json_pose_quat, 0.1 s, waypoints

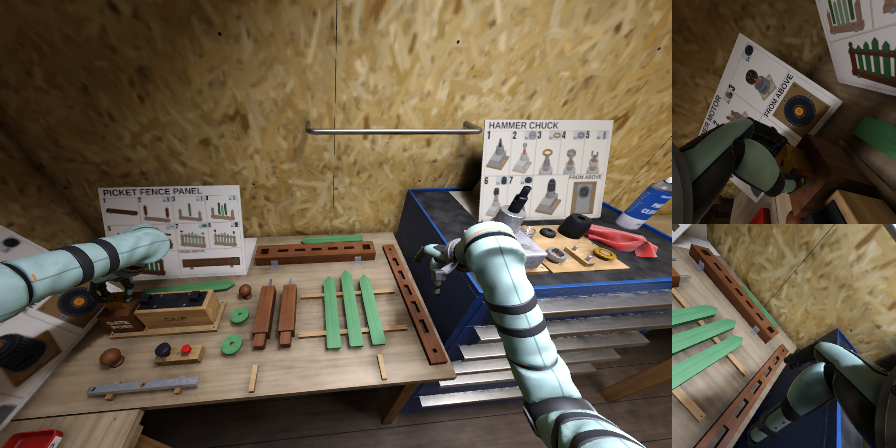R 469 -299 188, 0 0 -100, 100 0 0, 81, tips 13 -10 103, 18 89 104, 3 90 105. L 568 463 110, -21 18 -96, -5 -98 -17, 29, tips 13 -18 104, 20 -60 106, 5 -61 105. Base. Camera 155 -14 614, 78 -14 -61, -16 -99 2
{"right": {"position": [0.469, -0.299, 0.188], "rotation": [0.001, -0.707, -0.707, 0.001], "gripper": 0.081, "thumb": [0.013, -0.010, 0.103], "index": [0.018, 0.089, 0.104], "middle": [0.003, 0.090, 0.105]}, "left": {"position": [0.568, 0.463, 0.110], "rotation": [0.090, -0.990, 0.018, 0.106], "gripper": 0.029, "thumb": [0.013, -0.018, 0.104], "index": [0.020, -0.060, 0.106], "middle": [0.005, -0.061, 0.105]}, "base": [0.000, 0.000, 0.000]}

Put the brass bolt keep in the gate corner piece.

{"right": {"position": [0.470, -0.300, 0.187]}, "left": {"position": [0.568, 0.463, 0.108], "rotation": [0.089, -0.991, 0.014, 0.102], "gripper": 0.014, "thumb": [0.014, -0.035, 0.100], "index": [0.019, -0.050, 0.103], "middle": [0.005, -0.055, 0.103]}, "base": [0.001, 0.000, -0.001]}
